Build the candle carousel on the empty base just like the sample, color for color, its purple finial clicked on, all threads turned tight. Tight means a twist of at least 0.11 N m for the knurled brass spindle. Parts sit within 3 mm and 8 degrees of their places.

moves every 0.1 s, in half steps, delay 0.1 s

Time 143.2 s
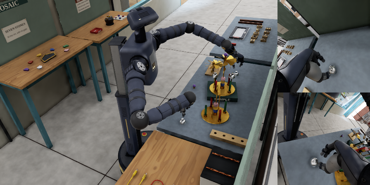C536 R540755544500600500496500600023t515528624i524566625m506566625r490540566l479539560e476705481 L664755666500600500402500478023t515479625i515427626m507456574r490459566l479460559e578684709

R500500500
hold
R502502501
hold
hold
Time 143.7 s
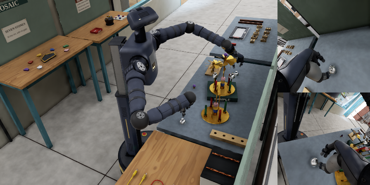C536 R540755544500600500496500600023t515528624i524566625m506566625r490540566l479539560e477706481 L664755666500600500402500478023t515479625i515427626m507456574r490459566l479460559e578684709

hold
R500518500
R500536500
R500544500
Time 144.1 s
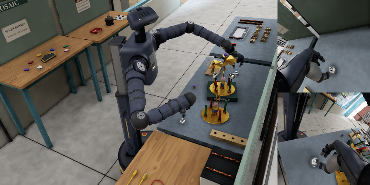C536 R540758544499600500496500600023t515528624i524566625m506566625r490540566l479539560e477706481 L664755666500600500402500478023t515479625i515427626m507456574r490459566l479460559e578684709

R500540500499498497500
R498530499
R500520500
R500510500
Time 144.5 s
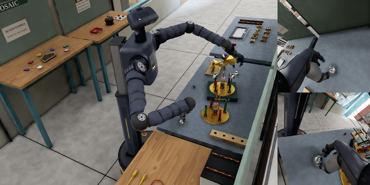C536 R540766544500600500495500600023t515528624i524566625m506566625r490540566l479539560e476709482 L664755666500600500402500478023t515479625i515427626m507456574r490459566l479460559e578684709

hold
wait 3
Rt500504500i500496500m500496500
hold
Rt500504500i500496500m500496500
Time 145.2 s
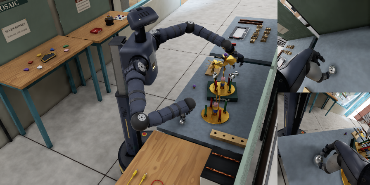C536 R540767544500600500495500600021t515529624i524565625m506565625r490540566l479539560e476709482 L664755666500600500402500478023t515479625i515427626m507456574r490459566l479460559e578684709

Rt500504500i500496500m500496500
Rt500504500i500496500m500496500
Rt500504500i500496500m500496500
Rt500502500m500496500
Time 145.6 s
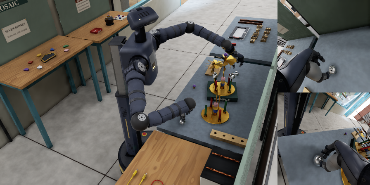C536 R540767544500600500495500600011t515534624i524559625m506560625r490540566l479539560e476709482 L664755666500600500402500478023t515479625i515427626m507456574r490459566l479460559e578684709

Rt500499500i500501500m500496500
Rm500496500
Rm500495500
Rm500495500
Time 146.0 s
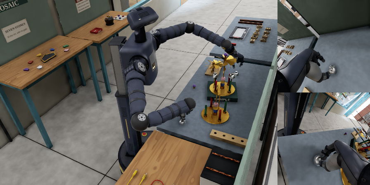C536 R540767544500600500495500600009t515534625i524559625m506555625r490540566l479539560e476709482 L664755666500600500402500478023t515479625i515427626m507456574r490459566l479460559e578684709

Rt501506499i500498500m500499499l500501499
Rt501507498i499496499r500500497l501500497
Rm500501499l501500497
R500494500i499496499r500500497l501500497
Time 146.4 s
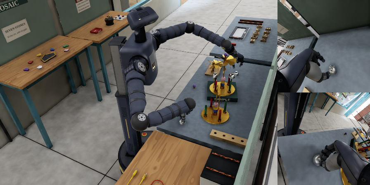C536 R540767544500600500495500600006t515536624i524560626m506552625r490540565l479539559e476709482 L664755666500600500402500478023t515479625i515427626m507456574r490459566l479460559e578684709

R500480500t501504499i499495499m500499500r500500497
R509462500500504500500l500501498
R524444500500510500500t501504499r500501498
R545434499502518501500t501505499r500501498l500501498
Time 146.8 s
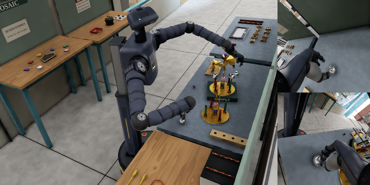C536 R540762544500600499496501600005t514536624i524559626m506552624r490540561l479539556e477708482 L664755666500600500402500478023t515479625i515427626m507456574r490459566l479460559e578684709

R565432498502526501500
R579432497500530500500t502506499m500499499r500501498
R581432496500532500500i499494498m500498499l500501499
R583432497500534500500t502507498r500501498l500501499
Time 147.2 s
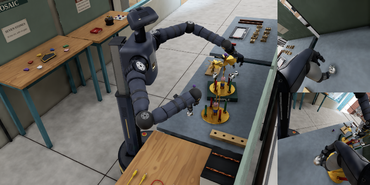C536 R551750544500600500511500599004t514536624i524559626m506552624r490541560l479540554e484708482 L664755666500600500402500478023t515479625i515427626m507456574r490459566l479460559e578684709

R581432496500532500500t502508498i499493498l500501498e559488510
R581434496500532500500r499501498e561482511
R581438496500532500500
R574448497500528500500
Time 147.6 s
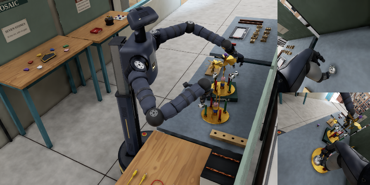C536 R571733543500600500537500593003t514537624i524559626m506551624r490542557l478542552e497705485 L664755666500600500402500478023t515479625i515427626m507456574r490459566l479460559e578684709

R558458499501522498500i499492497
R538482500499516497500t503508498m500499500
R522510501498508499500t503509497i498492497
R509534500500504500500
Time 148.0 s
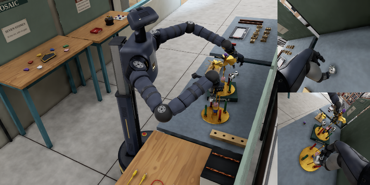C536 R584725542500600501553500585002t514537624i525558626m506551624r489543557l478542551e507703487 L664755666500600500402500478023t515479625i515427626m507456574r490459566l479460559e578684709

R503544499r500501499
R500536500
R500518500
hold
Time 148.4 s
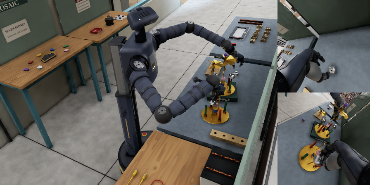C536 R585733542500600501554500584002t514538624i524559626m506550624r490543556l478542551e506706488 L664755666500600500402500478023t515479625i515427626m507456574r490459566l479460559e578684709

hold
hold
R500504500
R500508500
R499512502
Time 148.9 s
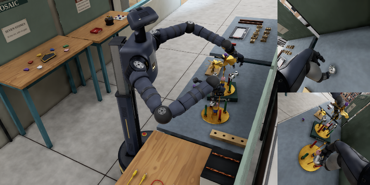C536 R585733542500600501554500584002t514538624i524559626m506550624r490543556l478542551e506707488 L664755666500600500402500478023t515479625i515427626m507456574r490459566l479460559e578684709

R499512502
R500510500t504509498i498491497
R500510500
R500510500
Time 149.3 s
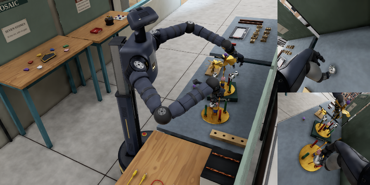C536 R585736542500600501554500584002t514538624i524559626m506550624r490543556l478542551e506708488 L664755666500600500402500478023t515479625i515427626m507456574r490459566l479460559e578684709

R500510500
R500512500
R500512500
R500510500
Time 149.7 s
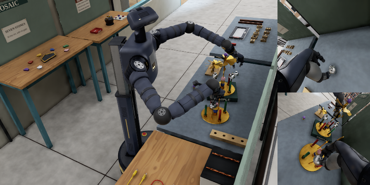C536 R586738542500600501554500584002t514538625i524559626m506550624r490543556l478542551e505709489 L664755666500600500402500478023t515479625i515427626m507456574r490459566l479460559e578684709

R500510500
hold
hold
Rt504510497
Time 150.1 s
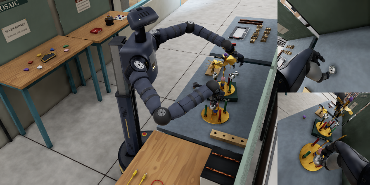C536 R586741542500600501554500584002t514537625i524559626m506550624r490543556l478542551e505709489 L664755666500600500402500478023t515479625i515427626m507456574r490459566l479460559e578684709

hold
hold
Lt499503501i500496501m499500505
Lt499513501i502485501m499498521
Lt500524500i505476500m498478542
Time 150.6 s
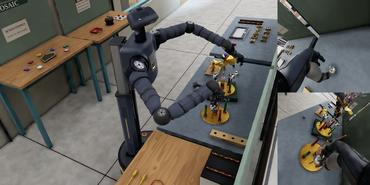C536 R586740542500600501554500584002t515538625i524559626m506550624r490543556l478542551e505709489 L664755666500600500402500478026t515482625i515424627m506457577r490459566l479460559e578684709

Lt500527498i507475498m500445544
Lt500520497i506483497m501447527
Lm502464508
Lm501483500
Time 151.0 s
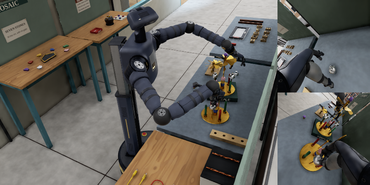C536 R586740542500600501554500584002t515538625i524559626m506550624r490543556l478542551e505709489 L664755666500600500402500478095t515510624i523396625m506405626r490459566l479460559e578684709

hold
Lm500496499
Rt503508497i499492497 Lt500492501i501503500m500503499
Rt501503499i500497499 L500502504t500484501i501510500m500512500
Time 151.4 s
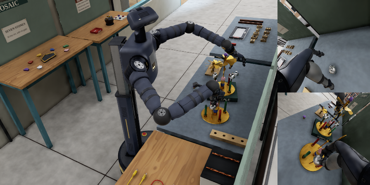C536 R586740542500600501554500584002t515538625i524559626m506550624r490543556l478542551e505709489 L664755666500600500402500478096t515512623i523398625m506394625r490459566l479460559e578684709

R499500502500502500500t500499500i500501500m500501500 L499502506t500485501m500512500
Rt500498500i499502500m500503500 L499502506t500488500i500506498m500512500
Rt500497500i499504500m500504500 Lt500487500i500508499m500512500
R498500499500502500500t501496500i500505500m500505500 Lt500486500i500512500m500512500
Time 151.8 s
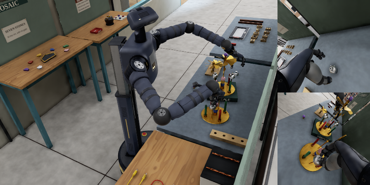C536 R586740542500600501555500583006t514535625i523561626m506552624r490543556l478542551e505709489 L664756667500600500402500478070t515494624i524409625m506409625r490459566l479460559e578684709

R500498500t501492500i500507500m500512501r500498503l501498502 Lt500488500i500513500m500512500
R500488500t501494500i500503500m500511501r500499503l500499503 Lt500490500i500512500m500512500
R498478499t500496500r500498506l500498506 Lt500491500i500512500m500512500
R492466494500502500500r500499504 Lt500495500
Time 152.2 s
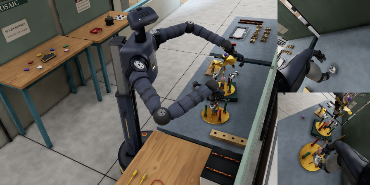C536 R586740542500600501556500583021t515529625i523567626m506563625r490542558l478540553e505709488 L664756667500600500402500478042t515480625i524423625m506423625r490459566l479460559e578684709

R484460486500506500500l500500503 Lt501497499i500502499m500502499r500500499
R466462469500512500500r500500502l501500502 Lt500499500i500503500m500503500
R447468453500516500500r500500502 Lt500499500i500501500m500501500
R433470440500522500500r500500502e409462464 Lt500495499i499504500m500503500r500500499l500500499
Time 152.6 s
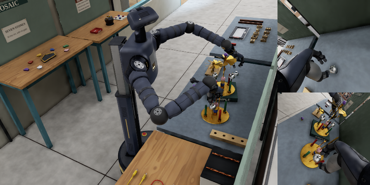C536 R580731538500600500561500579024t515527625i523566626m506565625r490541563l478539558e501706486 L664756668500600500402500478029t515474624i524431625m506431625r490459566l479460559e578684709

R424470436500524500500r500500502l500500501 Lt500499500i499500500m501500500r500501500l500500501
R422468435500524500500 Lt500496499i500502499m500502499l500501500
R424470436499524502500 Lt500500501i501501500m500502500r500500501l500500501
R430472438499524502500 Lt500498500i500501500r500499500
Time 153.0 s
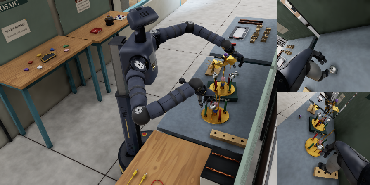C536 R564725524501600500574499567024t515527625i523566626m506565625r490541565l478539559e479696479 L664756667500600500402500478023t515471624i523434625m506433625r490460566l479461559e578684709

R436476443500522500500 Lt501494499i500503500m500503500r500499498l500500498
R452482457500516500500 Lt500501500i500500501m500501500r499500500l501500500
R467488471500510500500 Ll500500501
R484494486 Lr500500501l500500501
